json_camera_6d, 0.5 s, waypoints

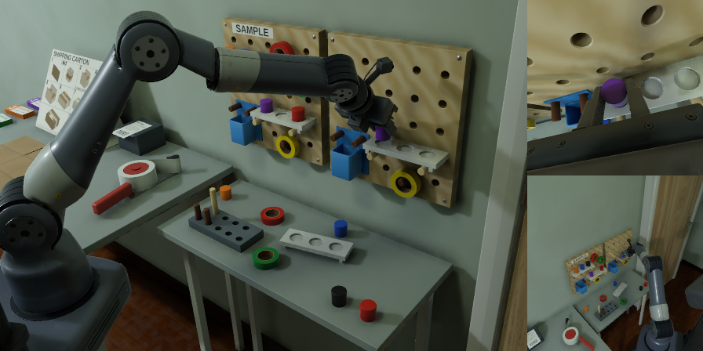R 254 -102 1129, 54 33 78, 73 28 -63, 31. Camera 793, -8 -87 -48
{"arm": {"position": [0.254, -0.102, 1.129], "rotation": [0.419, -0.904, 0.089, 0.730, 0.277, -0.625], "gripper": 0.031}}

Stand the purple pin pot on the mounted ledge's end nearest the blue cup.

{"arm": {"position": [0.256, -0.091, 1.137], "rotation": [0.413, -0.906, 0.092, 0.735, 0.273, -0.621], "gripper": 0.000}}
